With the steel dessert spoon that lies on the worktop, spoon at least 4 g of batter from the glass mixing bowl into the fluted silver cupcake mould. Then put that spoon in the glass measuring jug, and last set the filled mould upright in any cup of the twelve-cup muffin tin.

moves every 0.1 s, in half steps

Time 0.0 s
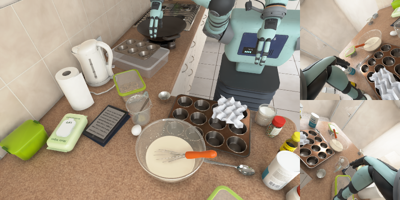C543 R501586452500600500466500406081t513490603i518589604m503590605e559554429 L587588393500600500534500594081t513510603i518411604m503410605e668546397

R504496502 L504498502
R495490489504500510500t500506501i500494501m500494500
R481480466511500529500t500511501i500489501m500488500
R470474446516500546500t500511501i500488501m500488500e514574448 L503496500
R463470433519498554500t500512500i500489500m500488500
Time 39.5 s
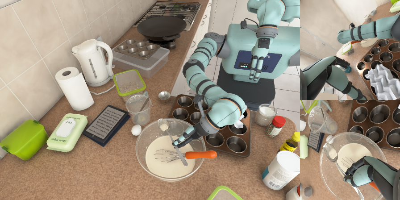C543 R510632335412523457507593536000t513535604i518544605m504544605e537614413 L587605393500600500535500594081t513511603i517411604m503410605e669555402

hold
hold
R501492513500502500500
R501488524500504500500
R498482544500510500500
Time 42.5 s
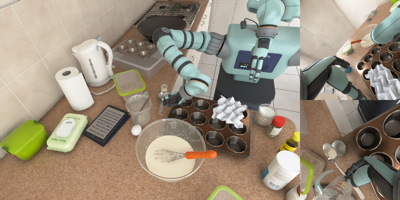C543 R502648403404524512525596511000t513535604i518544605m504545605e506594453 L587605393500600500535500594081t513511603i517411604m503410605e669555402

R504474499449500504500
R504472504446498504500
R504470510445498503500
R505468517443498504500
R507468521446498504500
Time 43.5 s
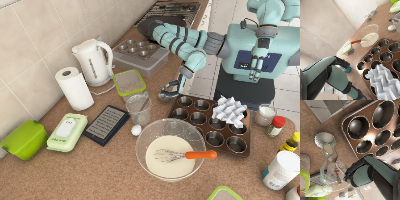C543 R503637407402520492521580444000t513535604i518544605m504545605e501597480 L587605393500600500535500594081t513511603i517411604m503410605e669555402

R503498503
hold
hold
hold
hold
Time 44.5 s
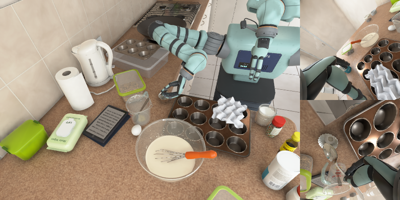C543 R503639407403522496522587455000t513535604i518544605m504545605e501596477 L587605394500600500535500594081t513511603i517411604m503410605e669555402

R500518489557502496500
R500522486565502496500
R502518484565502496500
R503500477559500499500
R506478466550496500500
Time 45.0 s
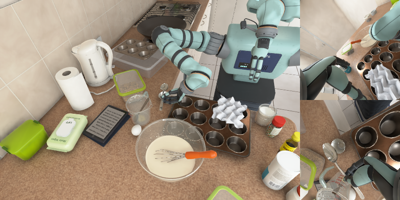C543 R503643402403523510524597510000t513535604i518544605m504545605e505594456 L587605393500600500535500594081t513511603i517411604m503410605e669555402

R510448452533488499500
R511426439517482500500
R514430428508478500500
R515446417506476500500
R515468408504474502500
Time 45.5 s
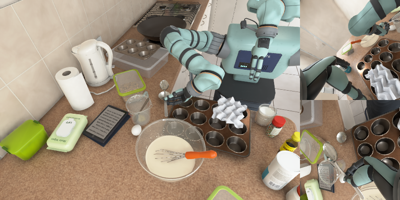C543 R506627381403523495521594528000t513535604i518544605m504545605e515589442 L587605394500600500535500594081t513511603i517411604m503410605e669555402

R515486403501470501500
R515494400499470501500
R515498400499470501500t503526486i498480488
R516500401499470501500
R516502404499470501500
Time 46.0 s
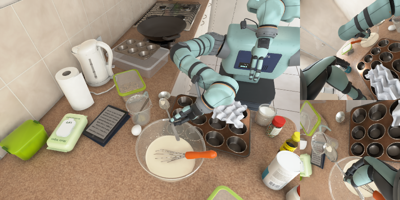C543 R509627353408524470513593534000t513535604i517544604m504544604e524600425 L587605393500600500535500594081t513511603i517411604m503410605e669555402

R515510411499472501500
R513518421497474503500
R510516444497480503500
R507510463499486501500
R503504483
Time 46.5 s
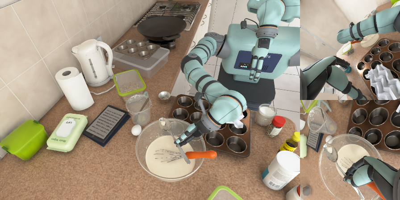C543 R512631335414524455507593536000t513535604i517544604m504544604e535608415 L587605393500600500535500594081t513511603i517411604m503410605e669555402

hold
hold
hold
hold
hold
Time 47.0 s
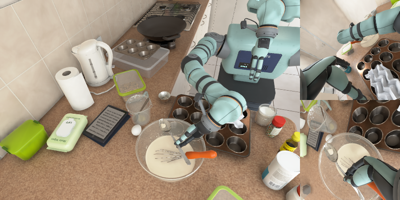C543 R512631335414523454507593535000t513535604i517544604m504544604e535609415 L587605393500600500535500594081t513511603i517411604m503410605e669555402

hold
hold
hold
hold
hold
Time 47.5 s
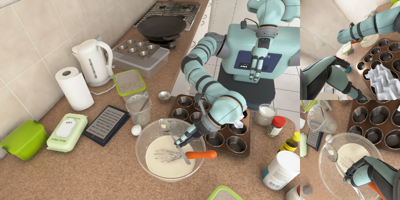C543 R512631335414523454507593535000t513535604i517544604m504544604e535609415 L587605393500600500535500594081t513511603i517411604m503410605e669555402

R498510507478496483500
R495522513457494464500
R490526518452494455500
R490530518447492451500
R495542518435490438500
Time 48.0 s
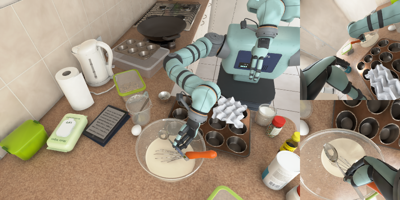C543 R510639337427531438541591497000t513535604i517544604m504544604e516614428 L587605394500600500535500594081t513511603i517411604m503410605e669555402

R500546517429488432500
R501524513452492455500
R501504507481496483500
hold
hold
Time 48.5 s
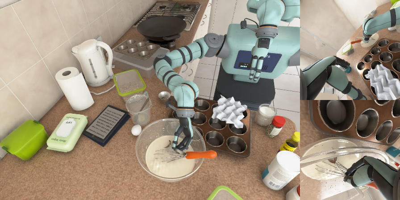C543 R511645339439530427564573476000t513535604i517543604m504545605e505624444 L587605393500600500535500594081t513511603i517411604m503410605e669555402

R503496503
R501492501506500506500
R502474493536506535500
R505452485566510564500
R515436481580512578500
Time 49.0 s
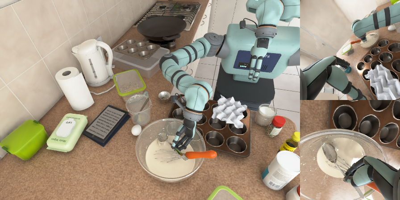C543 R510639337426531440537593502000t513535604i517543604m504545604e513617432 L586605394500600500535500594081t513511603i517411604m503410605e669555402

R522432482580512578500
R517450492555510555500
R510476502526506527500
R501492507508502512500
hold
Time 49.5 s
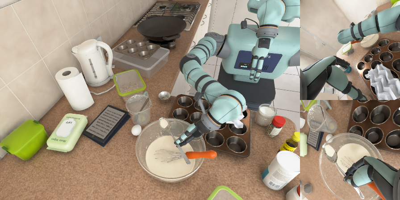C543 R512631336414521453505594533000t513535604i517543604m504545604e533609416 L587605393500600500535500594081t513511603i517411604m503410605e669555402

hold
hold
hold
R504496502
hold
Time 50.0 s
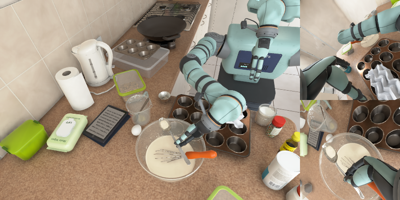C543 R512631335414521453505594533000t513535604i517543604m504545604e533609415 L587605393500600500535500594081t513511603i517411604m503410605e669555402

hold
hold
hold
hold
hold
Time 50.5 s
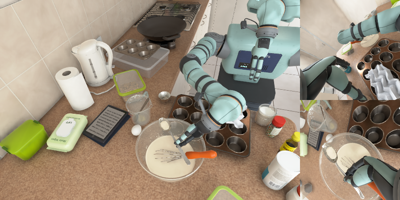C543 R512631335414521453505594533000t513535604i517543604m504545604e533609415 L587605393500600500535500594081t513511603i517411604m503410605e669555402

hold
R501492513500504500500
R499488525500506500500
R498484541500510500500
R494480561500516500500
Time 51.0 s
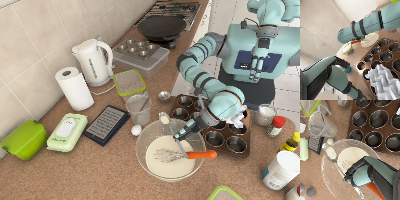C543 R511629342412521458507594533000t513535604i517543604m504545604e530607418 L587605393500600500535500594081t513511603i517411604m503410605e669555402

R492480579500522500500
R491484592500526500500e462464542
R489490596500528500500e466454546
R488494597499530499500e469458549 Le497504494
R488496597500530497500
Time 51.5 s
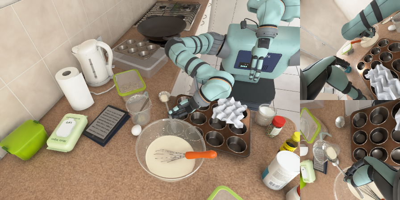C543 R508627367404521480515595529000t513535604i517543604m504545604e519597431 L587605393500600500535500594081t513511603i517411604m503410605e669555402

R489496596501530499500
R491504595501530499500
R491512592501528499500e483468549
R491530580501524499500e485482539
R493546568501522499500
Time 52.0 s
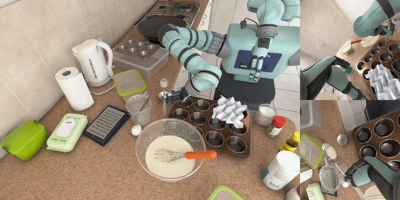C543 R504632391402521503521594525000t513535604i517543604m504545604e513588445 L587605394500600500535500594081t513511603i517411604m503410605e669555402

R494558555501518499500
R496562548499514499500
R498556541499512499500
R499544534500510500500
R499528523500508500500
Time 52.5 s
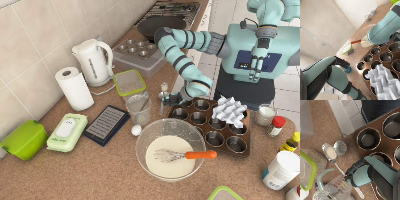C543 R503648403403522514524595522000t513535604i517543604m504545604e508593450 L587605393500600500535500594081t513511603i517411604m503410605e669555402

R501516516
hold
R503498503
R503496500
hold
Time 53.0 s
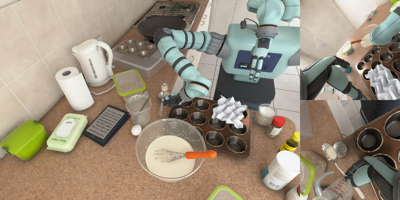C543 R503649404404522515525594521000t513535604i517543604m504545604e508594450 L587605393500600500535500594081t513511603i517411604m503410605e669555402

hold
hold
R503496500
R501496499
hold
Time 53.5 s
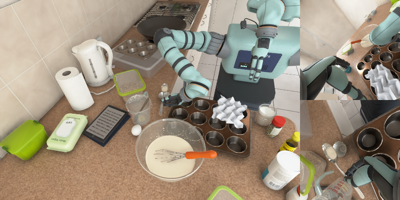C543 R502649404404522515525594521000t513535604i517543604m504545604e508594450 L587605393500600500535500594081t513511603i517411604m503410605e669555402

hold
hold
R503490500489500500500
R504484499474500502500
R504478502459502503500
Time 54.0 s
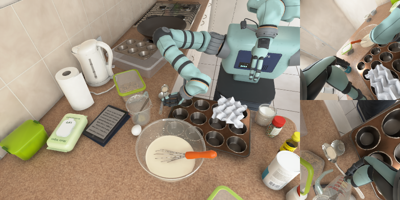C543 R503648403403523512524597509000t513535604i517543604m504545604e507594453 L587605393500600500535500594081t513511603i517411604m503410605e669555402

R503474503449500504500
R503472506445498503500
R504470510445498503500
R505468517446498504500
R507468521446498504500
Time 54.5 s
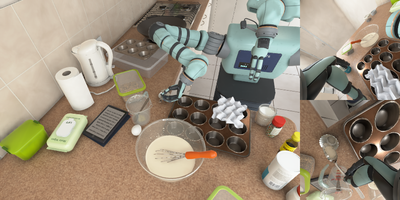C543 R503641405403523498522589459000t513535604i517543604m504545604e502595470 L587605393500600500535500594081t513511603i517411604m503410605e669555401

R507472519456498503500t504526486m500493497
R505478514469498502500
R505488509483498502500
hold
hold
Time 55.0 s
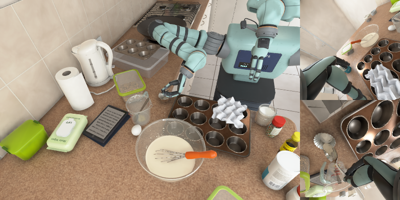C543 R504637407402521492521579442000t513535604i517543604m504545605e501596481 L587605393500600500535500594081t513511603i517411604m503410605e669555401

R501496501
hold
hold
hold
hold
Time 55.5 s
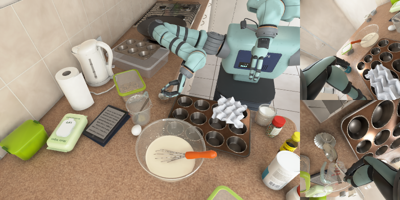C543 R503637408402521493521579443000t513535604i517543604m504545605e501596481 L587605394500600500535500594081t513511603i517411604m503410605e669555401

hold
R503496500503500500500
R503500500511500500500
R503506497524502499500
R500512492541502497500
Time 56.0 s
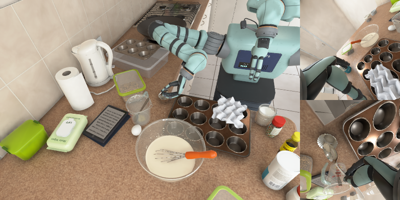C543 R503639407403522496521586454000t513535604i517543604m504545605e501596477 L587605394500600500535500594081t513511603i517411604m503410605e669555401

R500518489557502496500
R502522487565504496500
R502518484565502496500
R505500476558498497500
R506476466550494500500
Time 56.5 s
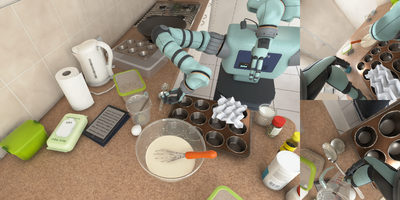C543 R503643402403523510524597508000t513535604i517543604m504545605e505593457 L587605393500600500535500594081t513511603i517411604m503410605e669555402

R508448454534490501500
R511428439517484500500
R514430428510478502500
R515444417507474502500
R516466407504472502500
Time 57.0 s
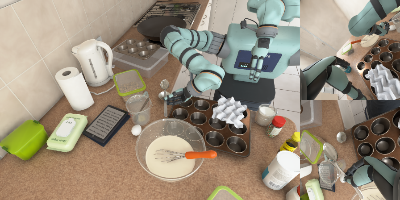C543 R506627382403522496520594527000t513535604i517543604m504545605e515589442 L587605394500600500535500594081t513511603i517411604m503410605e669555402

R516486401501470501500
R515496400499470501500
R515498400499470501500
R515500403500468503500
R515502406497468503500
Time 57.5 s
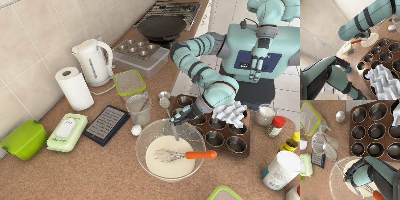C543 R509627353407522470512594533000t513535604i517543604m504545605e524599425 L587605393500600500535500594081t513511603i517411604m503410605e669555402

R515510411497472503500
R513516421500474503500
R510514441499480501500
R508510462497486503500
R505504485
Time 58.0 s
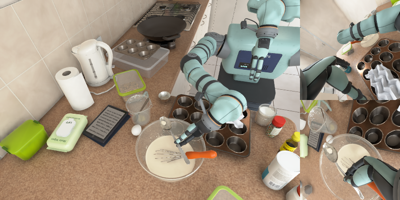C543 R512631335414521454505594534000t513535604i517543604m504545605e534608415 L587605393500600500535500594081t513511603i517411604m503410605e669555402

hold
R500496503
hold
hold
hold
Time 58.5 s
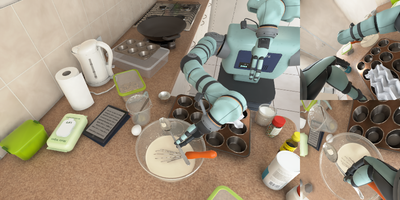C543 R512631335414521454505594534000t513535604i517543604m504545605e534608415 L587605393500600500535500594081t513511603i517411604m503410605e669555402

hold
R503496506
hold
hold
hold
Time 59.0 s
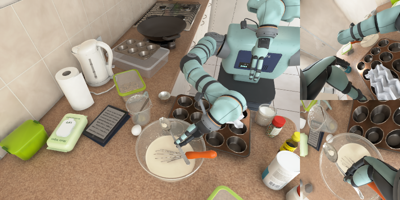C543 R512631335414521454505594533000t513535604i517543604m504545605e534608415 L587605393500600500535500594081t513511603i517411604m503410605e669555402

hold
hold
hold
hold
R497510508479496478500
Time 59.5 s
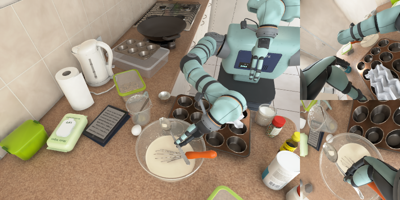C543 R512631335415522453507595532000t513535604i517543604m504545605e534608415 L587605393500600500535500594081t513511603i517411604m503410605e669555402

R491524514457494458500
R485530517450494451500
R485532517446492446500e415534579
R493542518434490436500
R500544520428488430500
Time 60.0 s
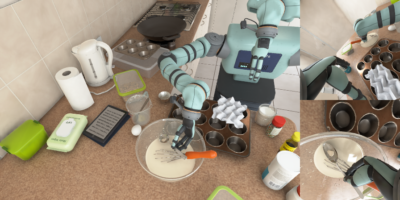C543 R510643339433531432555582484000t513535604i517543604m504545605e510616436 L587605393500600500535500594081t513511603i517411604m503410605e669555402

R501524516452490455500
R501504507482496484500
hold
hold
hold
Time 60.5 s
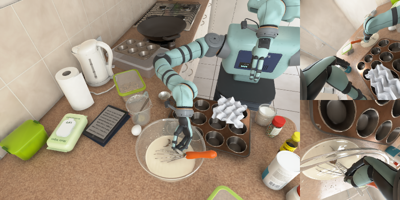C543 R510644339440530426566571475000t512534604i517543604m504545605e504623445 L587605393500600500535500594081t513511603i517411604m503410605e669555402

R500494503506500506500
R500476494535506533500
R503454486566510564500
R513436482582512577500
R522432482580514578500
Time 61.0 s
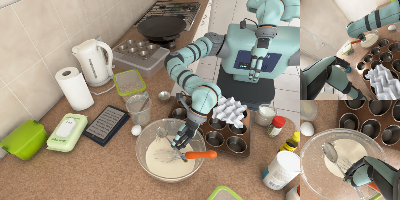C543 R509636337421529445525596514000t513534604i517543604m504545605e518612427 L587605393500600500535500594081t513511603i517411604m503410605e669555402

R519450491554510556500
R511474500526506527500
hold
R500496506
hold
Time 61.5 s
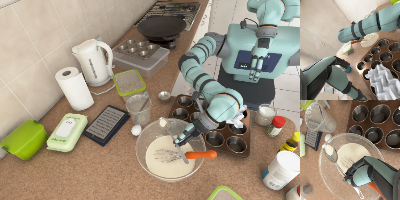C543 R511631336414523453508595531000t513534604i517543604m504545605e532608416 L587605394500600500535500594081t513511603i517411604m503410605e669555402

hold
hold
hold
hold
hold
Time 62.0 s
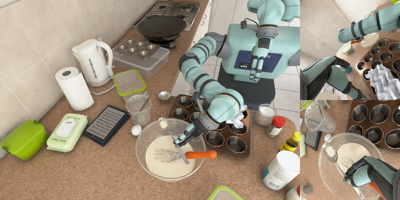C543 R511631336414523453508595531000t513534604i517543604m504545605e532608416 L587605393500600500535500594081t513511603i517411604m503410605e669555402

hold
hold
hold
hold
hold
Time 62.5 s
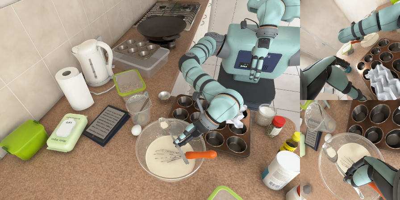C543 R511631336414523453508595531000t513534604i517543604m504545605e532608416 L587605393500600500535500594081t513511603i517411604m503410605e669555402

hold
hold
hold
R501494513501502501500
R501488524501506501500
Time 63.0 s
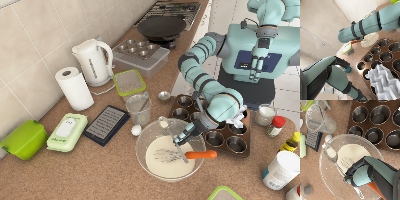C543 R511631337414523455508594532000t513534604i517543604m504545605e532608417 L587605393500600500535500594081t513511603i517411604m503410605e669555402

R498482541500510500500
R496478559500516500500
R494480578500522500500
R492486590500526500500
R491490595500526500500
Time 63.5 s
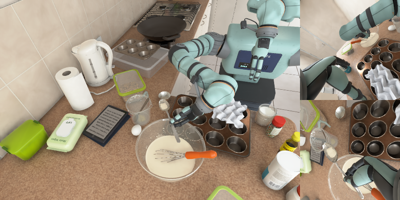C543 R509627357407522470513595529000t513534604i517543604m504545605e522602426 L587605393500600500535500594081t513511603i517411604m503410605e669555402

R491494597500528500500
R491496597500530500500t503526486i499481489m500492495
R491498597501530499500
R491504595501528499500
R491512592500526500500m501495497
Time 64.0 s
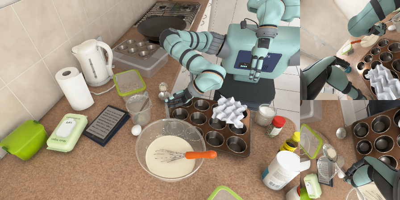C543 R505628383403521493519595525000t513534604i517543604m502544604e514591441 L587605393500600500535500594081t513511603i517411604m503410605e669555402

R492530579501524499500
R494548566501522499500
R494558555500518500500
R497562547500514500500
R499556540501512499500
